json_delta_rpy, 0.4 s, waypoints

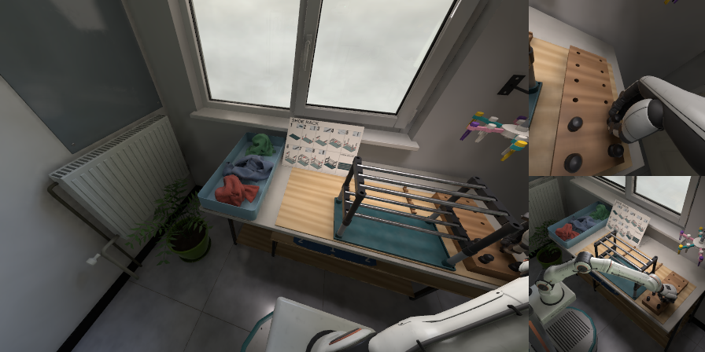R 577 -607 93, 0 0 -100, 84 -54 0, 13, tips 21 50 176, 34 83 178, 9 84 178, -14 57 90, -30 56 81. Base. Camera 21 178 731, 70 22 -68, 29 -96 0

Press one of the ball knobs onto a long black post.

{"arm": {"position": {"x": -10.2, "y": 20.6, "z": 81.8}, "rotation": {"roll": -0.1, "pitch": 0.0, "yaw": -2.4}, "grip": 0.00, "thumb": {"thumb_x": 1.9, "thumb_y": 17.0, "thumb_z": -5.4}, "index": {"index_x": -2.0, "index_y": -8.9, "index_z": -2.7}, "middle": {"middle_x": -1.0, "middle_y": -7.8, "middle_z": -3.0}, "ring": {"ring_x": 0.1, "ring_y": 1.0, "ring_z": -6.4}, "little": {"little_x": 0.2, "little_y": 1.6, "little_z": -5.1}}, "base": {"forward": 0.0, "left": -0.2, "turn_left": 0.0}}
